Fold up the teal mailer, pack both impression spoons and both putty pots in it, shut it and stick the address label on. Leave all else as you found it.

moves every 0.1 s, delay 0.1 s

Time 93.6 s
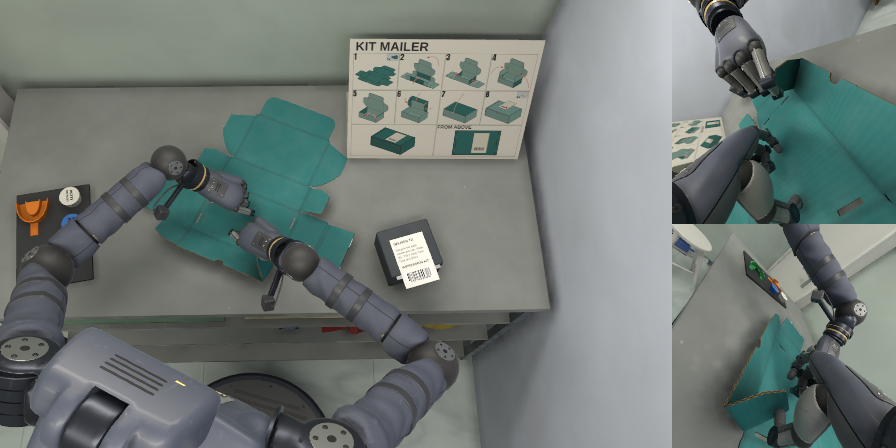C569 R461816360495595530412482543028t516518606i516577607m506543574r490540566l479539560e549774289 L444825388508598520407500538043t516493619i515413619m506456574r490460566l479461560e366776334

R517479496495501505500 Li502503501
R515467500496502503500
R524477512495506503500
R535494524492509503500 Li502504501
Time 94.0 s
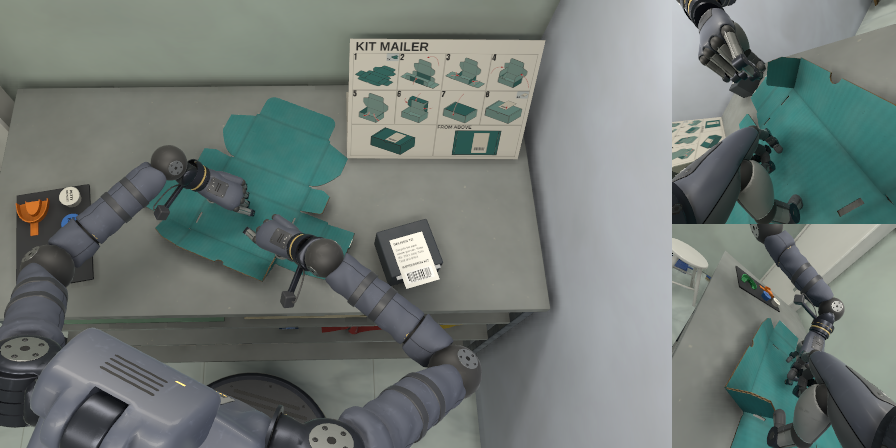C569 R469807357489597524414479546028t516517607i516577607m506543574r490540566l479539560e557768286 L444825388508598520407500538043t516493619i515413619m506456574r490460566l479461560e366776334

R542503531491510503500 Lt496498500
R541505534492511503500 Lt496498499
R538507535494510502500
R534510537496509501500
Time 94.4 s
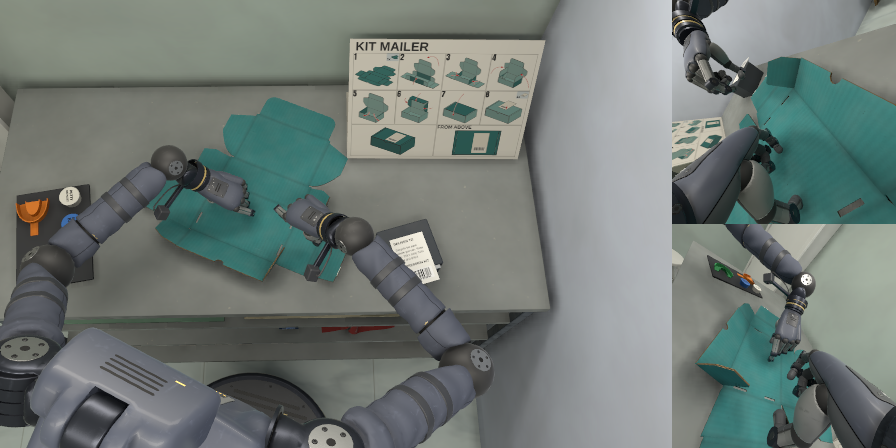C569 R483805366487598516421481559028t516517607i516577607m506543574r490540566l479539560e560763286 L444826388508598520407500538043t516493619i515413619m506456574r490460566l479461560e366776334

R530514539498508500500e493497513
R525518540499506500500
R516525540500502500500 Lt500499501
R507533536500499500500 Lt500500501i501502502
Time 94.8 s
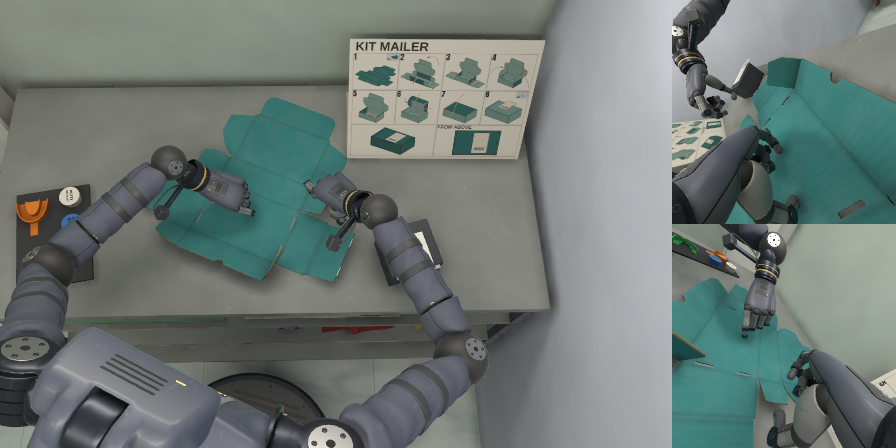C569 R498810383487598512430483570028t516517607i516577607m506543574r490540566l479539560e557762292 L444826388509598520408501538041t513492618i515414619m506456574r490460566l479461560e366777334

R498542525500497499500 Lt501500501
R493543514501497499500
R494528506 Li501501502
R498511503 Lt502500501
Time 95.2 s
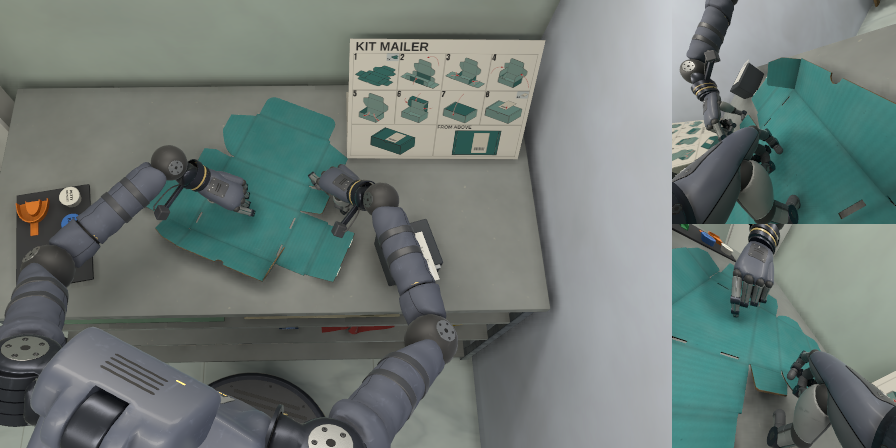C569 R498825393487598512428482567028t516517607i516577607m506543574r490540566l479539560e545768300 L444826388509598520408501538041t513492618i515415619m506456574r490460566l479461560e366777334

L498518500
Li501500501
Lt503501501
hold
R500503502
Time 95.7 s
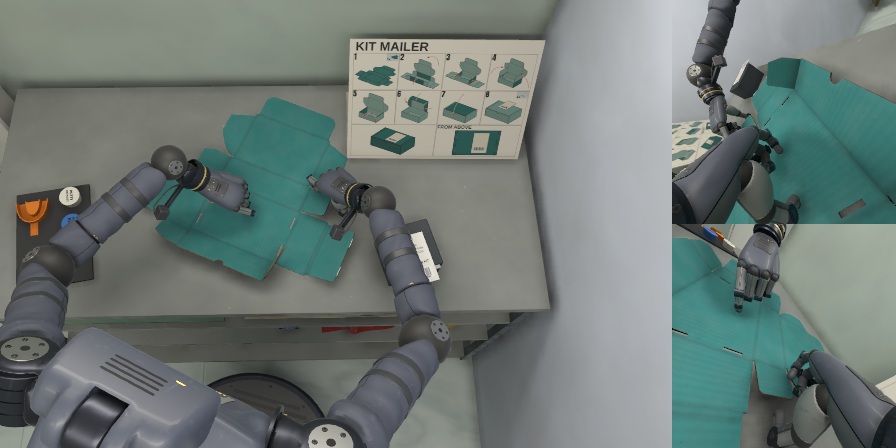C569 R498828394487598513428482567028t516517607i516577607m506543574r490540566l479539560e544769300 L444826388509598520408501538041t513491618i515415619m506456574r490460566l479461560e366776334

R501504502 Lt504502500i501500501
Li501499501
hold
Lt505502501
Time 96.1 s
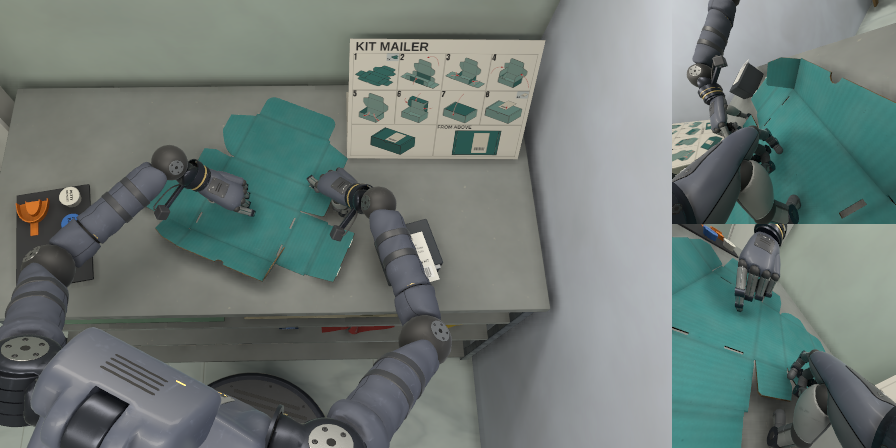C569 R498828393487598513428482567028t516517607i516577607m506543574r490540566l479539560e544769299 L444826388509598520408501539041t514492618i515415619m506456574r490460566l479461560e366776334

Rt500501500i500499500
R497502504499499500500t501505500i501495500 Li501498502
R492502506
R489499507500497500500t501504500i501495500 Lt505502501i500498502
R488496506500494500500t500502500i500495501 Li500497502
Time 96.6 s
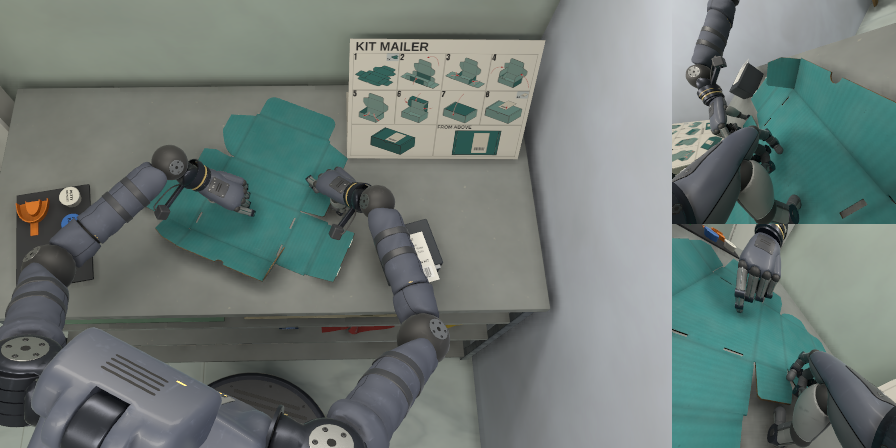C569 R497828394487598512427482567024t516520607i517574607m506543574r490540566l479539560e542769300 L444826388509598520408500539041t514492618i516415619m506456574r490460566l479461560e366776334

R490492504500491500500i500495501 Lt506503501
R492489503499489500500t500501500i500495500
R493489503499489500500t501503500i501494500 Li500496501
R493491503500490500500t501504500i501495500
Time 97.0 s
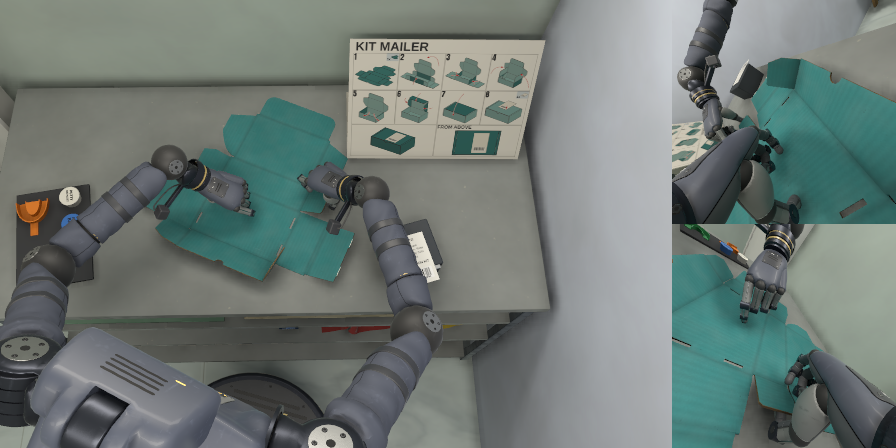C569 R492824395486598510420483557018t517523607i517567608m506543574r490540566l479539560e539768304 L444826388509597520408501539041t514492618i515415620m506456574r490460566l479461560e366776334

R493493503500491500500t500499500i501495500
R493494503499492500500i500495500 Lt507503500
R494495504499495500500i500495500 Li500495501
R495497504i501495500 Li499495501
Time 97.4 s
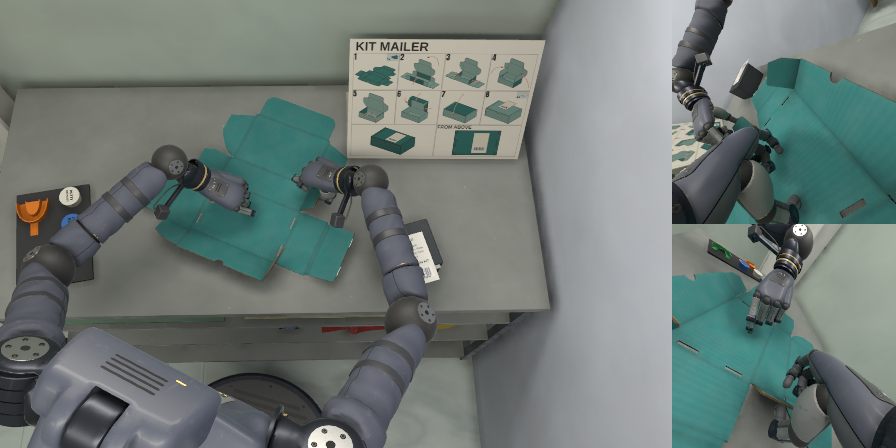C569 R489820395485598509413483546014t517523607i518561608m506543574r490540566l479539560e537765308 L444826388509597520408501539041t514492618i515415619m506456574r490460566l479461560e366776334

R497499504i501494499
R498500503i501494499
Ri501495499 Li499495502
Rt500507498i500496498m500500499r500500499l500500499 Li499494502
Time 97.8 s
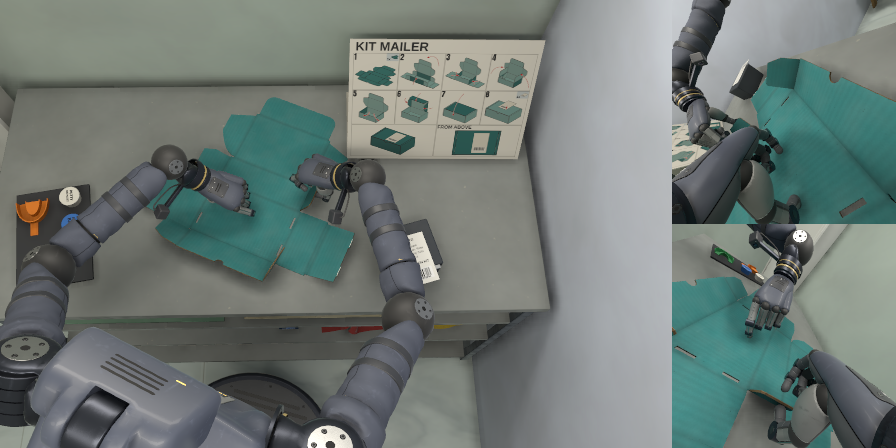C569 R487818395485598508412483544011t517522607i519554608m506543574r490540566l479539560e536765309 L444826388510597520408501540041t514492618i515415619m506456574r490460566l479461560e366776334

R501502502t501515495i502491493m500500497r500500497l500500497
Rt502521491i503486489m500500497 Lt506502501
Rt502517492i503488491m500500497r500500497l501500497 Li499493501
Rt502518492i503484490m500500497r500500497
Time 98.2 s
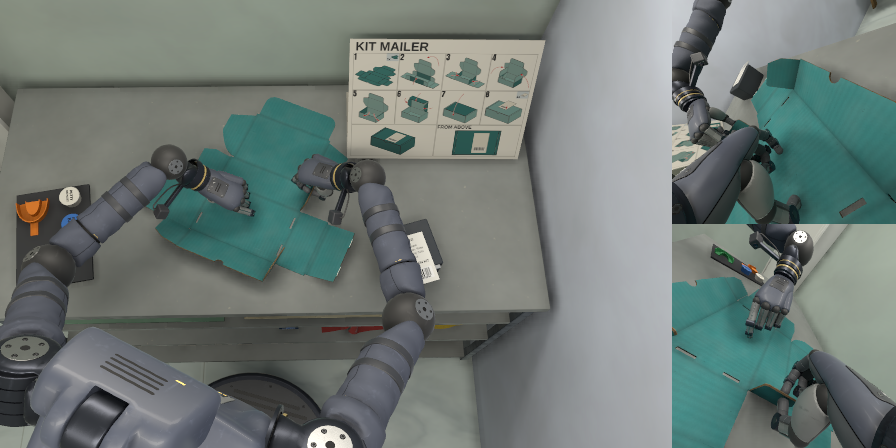C569 R487818395485598508412483544000t517532605i520547603m506543571r490540563l479539557e536765308 L444826388510597520408501540041t514492618i515415620m506456574r490460566l479461560e366776334

R501502503t503520489i504482488m500500497r500500497l501501498 Lt506502501
Ri504482486m500500497r500500497l500501498
Rt503519487m500500497r500500497l500500498 L498518500i500493501
R501503500502500499500m500500497l500500498
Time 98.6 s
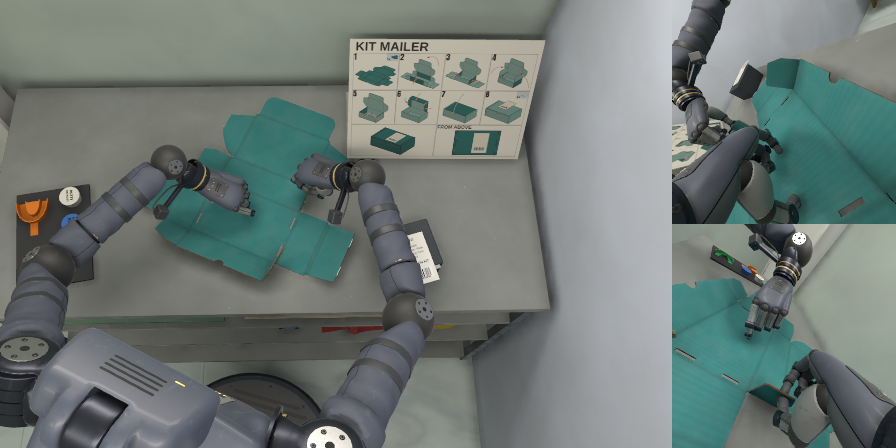C569 R487818395484598508412482544000t517534607i520548606m507543568r490540560l479540554e536765309 L444826388510597520408501540041t514491618i515414619m506456574r490460566l479461560e366776334

R499500496506500497500e515501490
R496497489510500495500m500501498r499501498l500501498
R494495482514500494500i505481484m500501498
R491496477515499493500 L499518499
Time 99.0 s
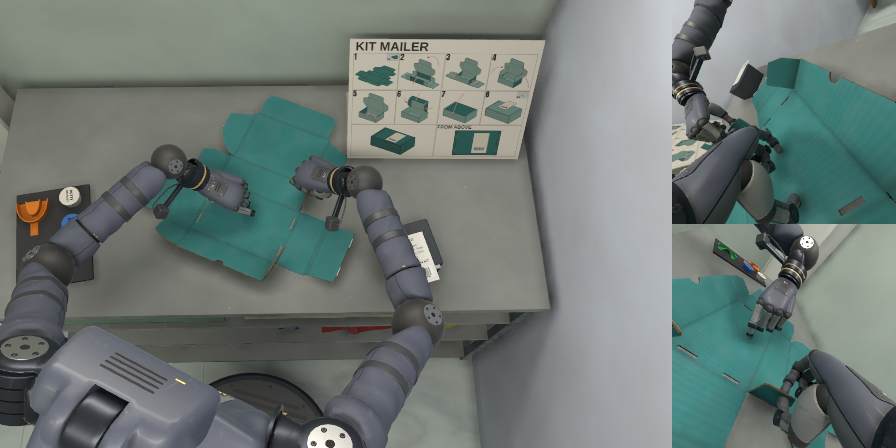C569 R487817394487598515411482543000t517534607i520548606m507544565r491540558l479540552e542765304 L444826388510598520408501539041t514491618i515414619m506456574r490460566l479461560e366776334

R489500476515498493500i505481483m500501499r500502499l500501499 Lt505504501
R487503478512497494500 L498518500
R486507479507497496500 L497518500
R486512481504496496500 Lt504504501
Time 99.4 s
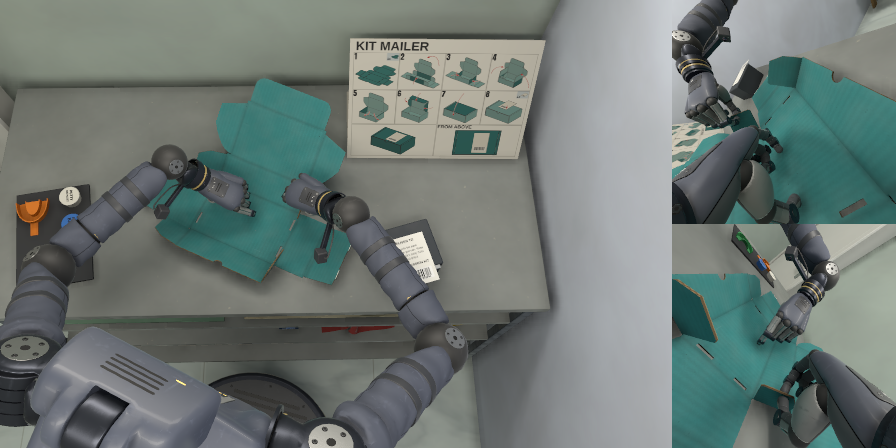C569 R483814385497592539409481536000t517535607i520548607m507545563r490542556l478542551e551767295 L444826388509598520408501539042t515491618i515413619m506456574r490460566l479461560e366776334

R485516482504494495500
R485519486501492495500 Li499495501
R484520491498490495500
R485517499497490495500
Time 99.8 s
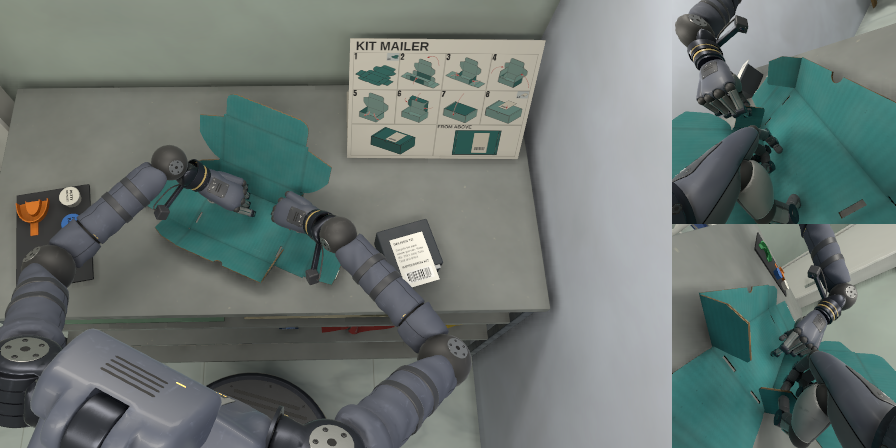C569 R478816377499589546405485528000t516535607i520549608m507545563r490542556l478542550e551769291 L444826387509597520408501539042t514491618i515413619m506456574r490460566l479461560e366776334

R486514503497491496500
R491513506498494498500t503517489i506479479
R495514505498496500500e496499506
R498515504
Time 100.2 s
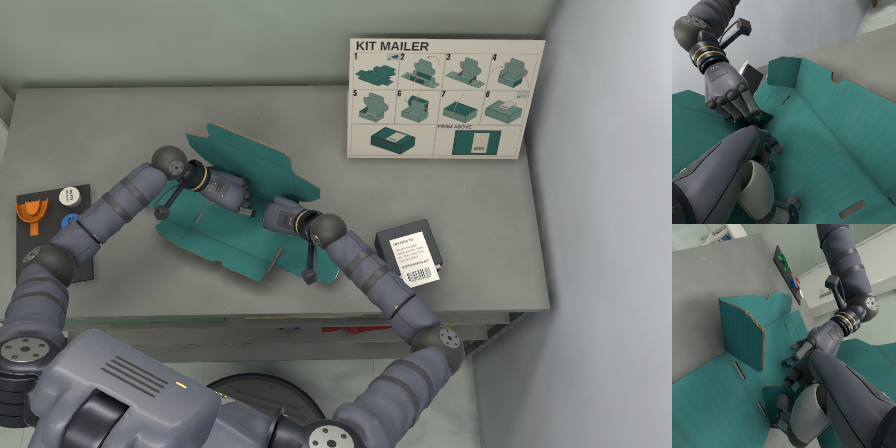C569 R473820376500590544402492517000t519535605i519551609m507545563r490542556l478542550e548769295 L444826387509597520408501539042t514492618i514413619m506456574r490460566l479461560e366776334

R500515504t499516491i506477478 Lt505504500
R500515504t499518490i505478482
Li501495501
hold
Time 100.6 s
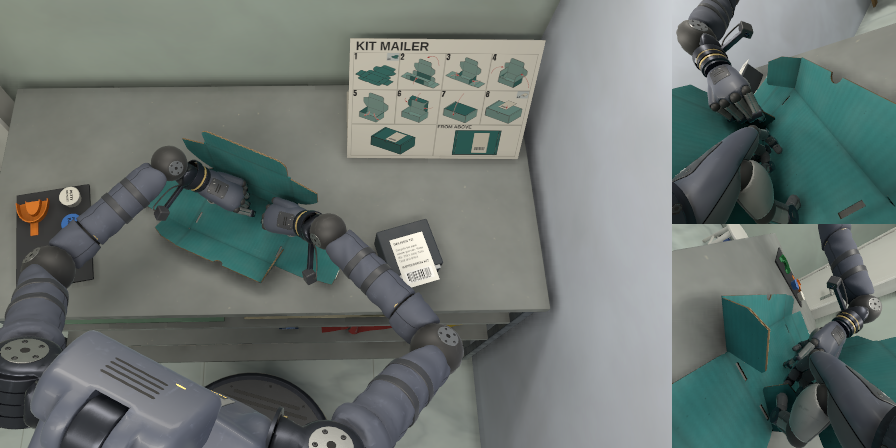C569 R473821377499590544402491516000t521535604i519551608m507545563r490542556l478542550e548768296 L444826387510597520408501539042t513492618i514413619m506456574r490460566l479461560e366777334

Lt506503501
L498516502t504500499i501501496
L498505501499500502500t502495493i501505493
L497489499498501502500t502495493i501507493
L492468498493497502500t501495493i501506493
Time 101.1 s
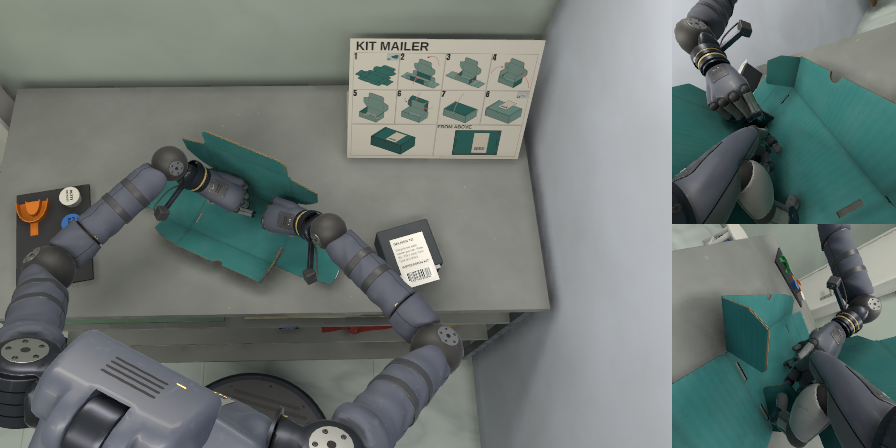C569 R473821377499590544402491516000t521535604i519551608m507545563r490542556l478542550e548768296 L444826387509598520408500539042t513492616i515413617m506456574r490460566l479461560e366777334

L485456495487491504500t501495495i501505495
L479461491486484502500t500491499i501508499m500500499r500500499l500500499
L477470488489477498500t500498498i500501499m500501500r500500499
L477483485493473495500m500500501r499500500
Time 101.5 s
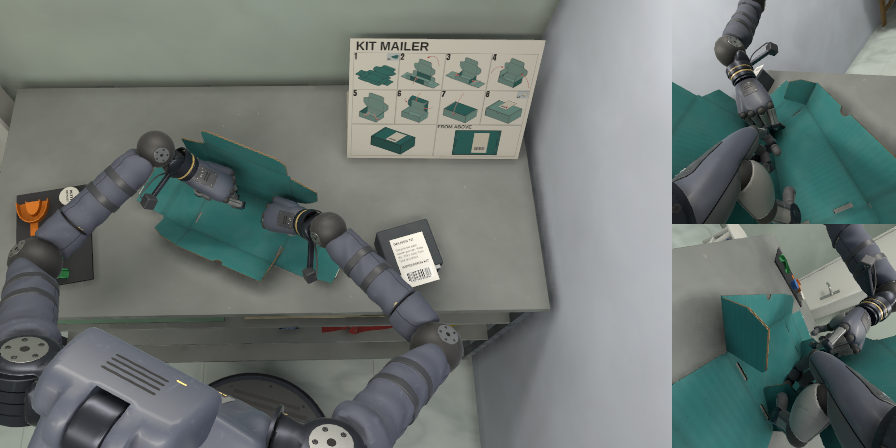C569 R472821377499590544402491516000t521536604i519551608m507545563r490542556l478542550e548768296 L439812384504600509405501531030t516484608i516423608m506456574r490460566l479461560e360772335

L479492484497472493500t500502499m500500501r500500501e457498468
L482499483499472493500
L486502482500472493500
L490505480501472493500
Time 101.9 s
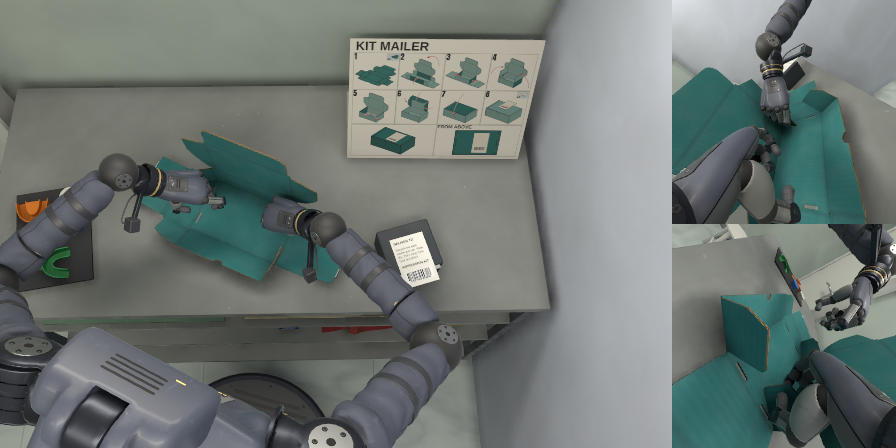C569 R472821377499590543402491516000t521536604i519551608m507545563r490542556l478542550e548768296 L429805375510599504402511486028t516483607i516423608m506457575r490460566l479461559e342771322

L493506479502472493500
L497509476502472493500e488514456
L501513474503472494500e503529448
L506517474504471494500
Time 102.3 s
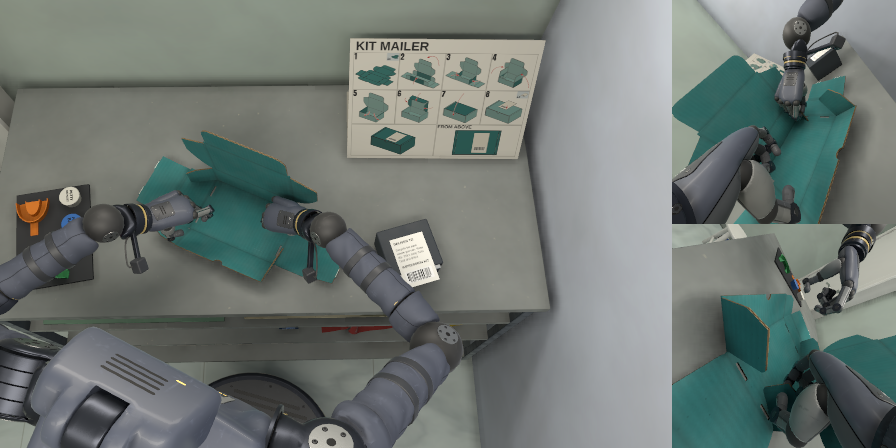C569 R472821377498590543402491516000t521536604i519551608m507545563r490542556l478542550e548768296 L426806365517598513417522448028t516483607i516423608m506457575r490460567l479461559e331773304

L509522477505471494500
L514532484505476495500
L519540492506482495500
L515532498504490498500
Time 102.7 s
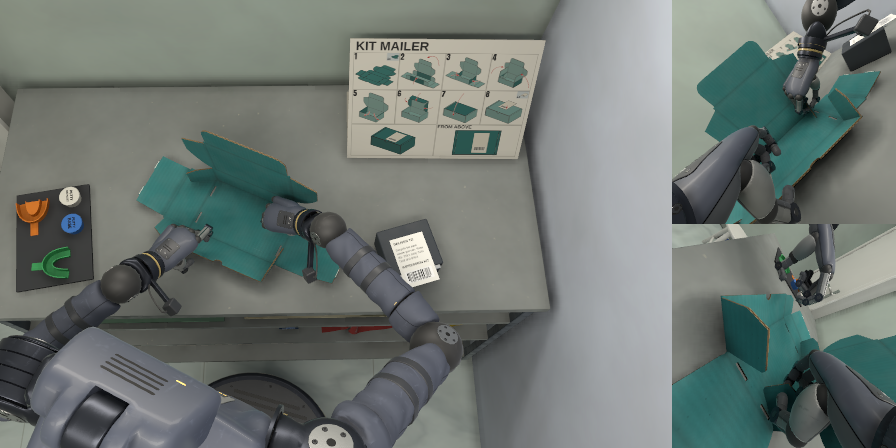C569 R472821377498590544402491516000t521536604i519551609m507545563r490542556l478542550e548768296 L430815355519594527446533423028t516483607i516423608m506457575r490460567l479461559e344791276

hold
hold
L500503502500500500500
hold
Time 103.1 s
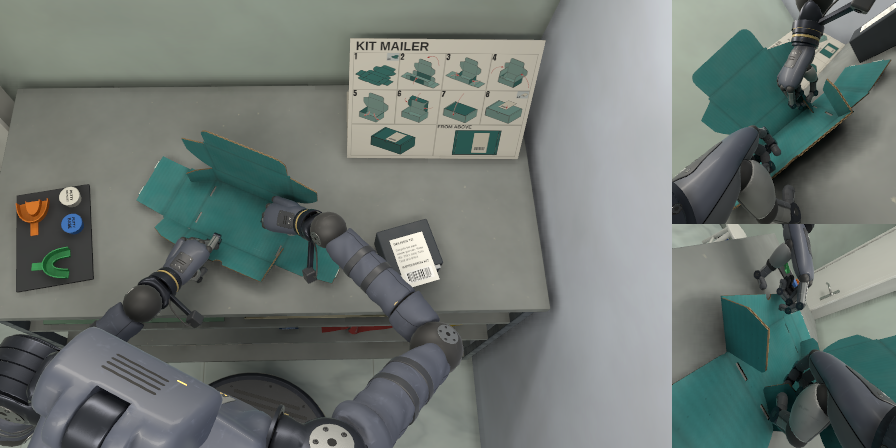C569 R472821377498590544402491516000t521536604i519551608m507545563r490542556l478542550e548768296 L434822354518593533454537420028t516483607i516423608m506457575r490460567l479461559e354795266

hold
hold
hold
L500502504
L500503505
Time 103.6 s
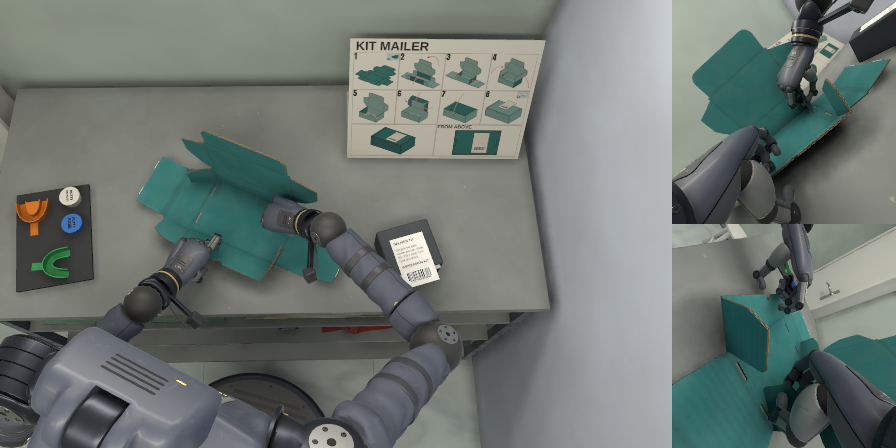C569 R472821377498590544402491516000t521536604i519551609m507545563r490542556l478542550e548768296 L434823354518593533454538420028t516483607i516423608m506457575r490460567l479461559e354796266

hold
hold
hold
L505503515
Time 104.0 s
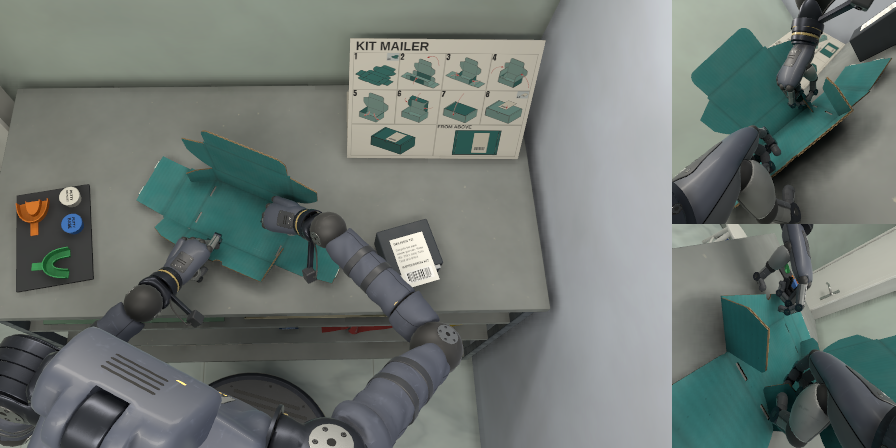C569 R472821377498590544402491516000t521536604i519551609m507545563r490542556l478542550e548768296 L434823355518593533454538420028t516483607i516423608m506457575r490460567l479461559e354796266

L509504525499499500500
L508502521
L504498511498499501500
L502492508496500502500
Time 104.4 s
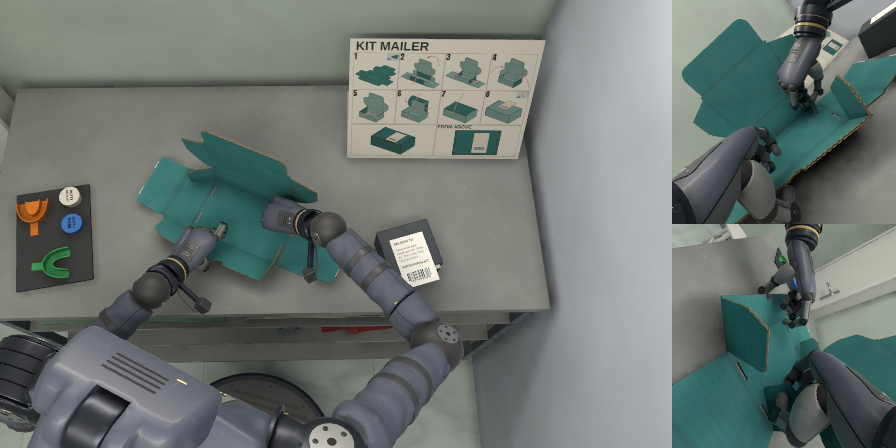C569 R472821377498590543402490516000t521536604i519551608m507545563r490542556l478542550e548768296 L437823361518593532454537419028t516483607i516423608m506457575r490460567l479461559e358798272

L503488511494500503500
L505488515493500504500
L507490516493500504500
L506492516495500502500
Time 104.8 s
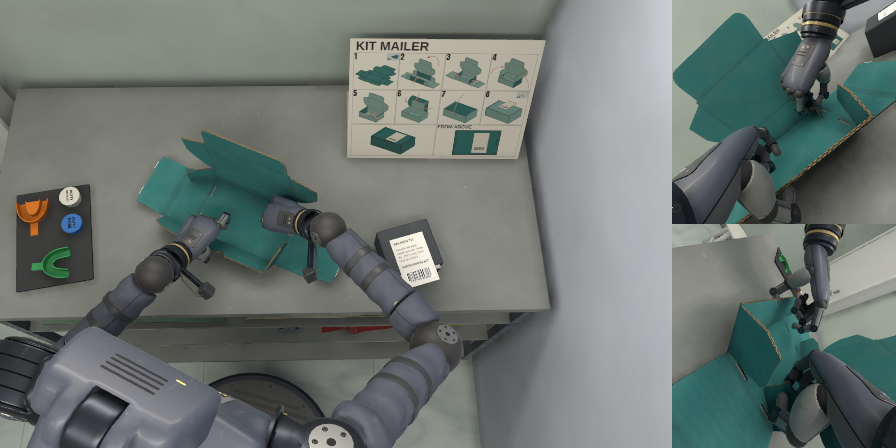C569 R472821377498590544402491516000t521536604i519551609m507545563r490542556l478542550e548768296 L438819365513596524453528416029t516484607i516423608m506457575r490460567l479461559e360799281

R501514501500500499500 L506493516497500501500
R501514501504500497500 L505495514t500499499
R501514500509499495500 L505497511
R502515499513499493500 L504498507t500498498
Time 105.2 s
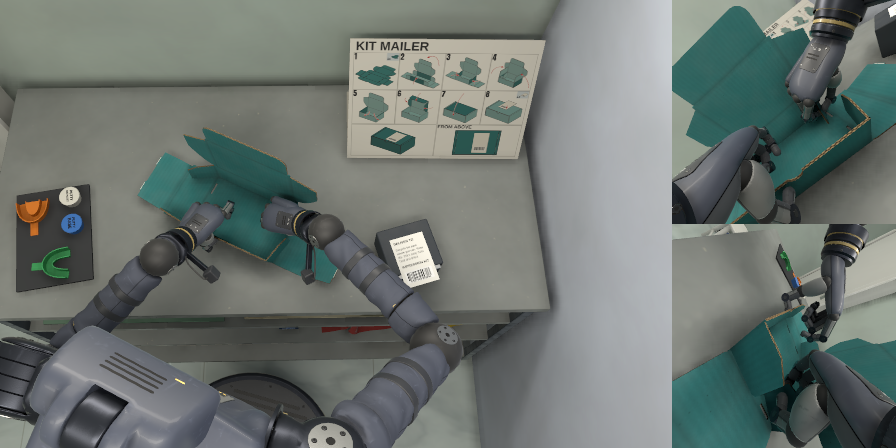C569 R472821378501588548402492516000t521536604i519551609m507545563r490542556l478542550e548769296 L440816370511597521453524415029t515484607i516423608m506457575r490460567l479461559e364799290

R502515498515500492500 L503499504t501498498
R501514499515500492500
R502514499514499493500
R502514499513499493500
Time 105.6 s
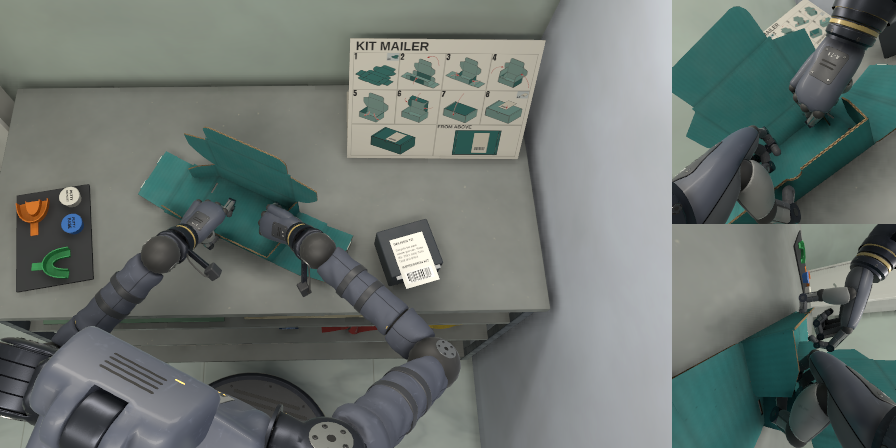C569 R472820378509574567401498515000t522536604i519551608m507545563r490542556l478542550e548774290 L440816371511597521453524415028t516483607i516423608m506457575r490460567l479461559e365799291

R502514499512499493500
R502514499511500494500
R502514500508500496500
R501513500504499497500
